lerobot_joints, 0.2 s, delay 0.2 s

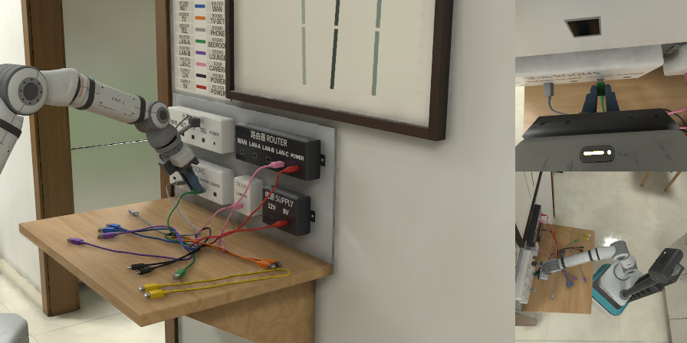R joints -54 26 85 -13 38 23, 487 531 86, 41 33 -85, 63 -78 0, 14. Torso joints 264. Base. Camera 754 -1305 564, -6 97 -23, 100 6 0
{"j1.pos": -53.7, "j2.pos": 26.2, "j3.pos": 85.3, "j4.pos": -12.6, "j5.pos": 38.4, "j6.pos": 22.6, "grip.pos": 12, "t1.pos": 263.8, "forward.pos": 0.0, "left.pos": 0.0, "turn_left.pos": 0.0}

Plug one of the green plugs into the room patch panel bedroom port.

{"j1.pos": -53.4, "j2.pos": 27.9, "j3.pos": 83.0, "j4.pos": -12.6, "j5.pos": 38.5, "j6.pos": 22.2, "grip.pos": 0, "t1.pos": 263.8, "forward.pos": 0.0, "left.pos": 0.0, "turn_left.pos": 0.0}
